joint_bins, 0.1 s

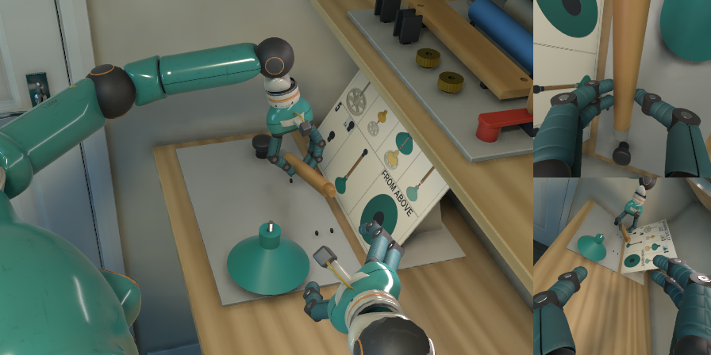R joints 21 77 37 134 112 -64 46, 375 -217 329, 52 74 -42, 76 -18 62, 83, tips 0 -54 146, 12 46 147, -12 46 147. L joints 94 47 -56 65 88 -86 21, 641 147 131, 15 -23 -96, -94 27 -21, 21, tips 0 22 144, 12 -16 146, -12 -16 146. Torso joints 454. Base. Camera -92 -597 944, 51 59 -63, 77 -63 3

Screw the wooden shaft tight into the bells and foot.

144 142 114 124 130 124 96 133 128 130 128 128 124 128 128 124 128 122 134 138 136 140 129 134 13 128 128 128 128 128 128 128 128 128 128 128 128 128
